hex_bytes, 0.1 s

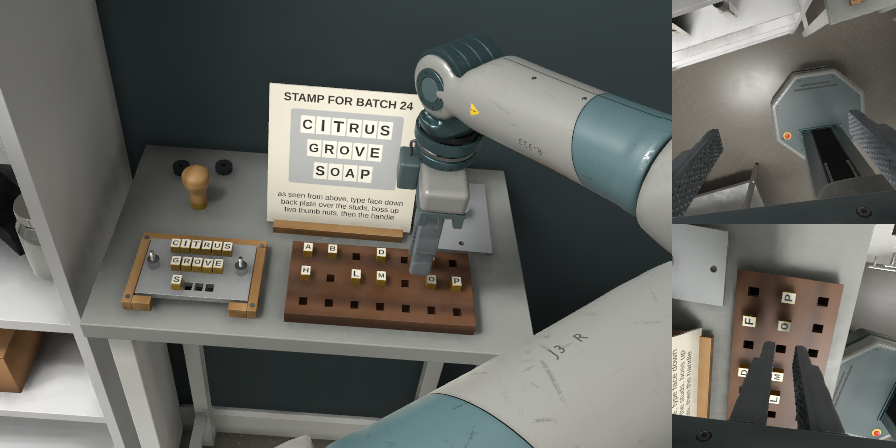R 138 636 566, -1 100 0, -5 0 -100, 19. L -423 378 412, 0 100 0, 98 0 -19, 128. Camera 1611, 4 72 70, 100 -6 0

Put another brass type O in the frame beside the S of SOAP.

83B7F9860800800800DA0800800800800800800000
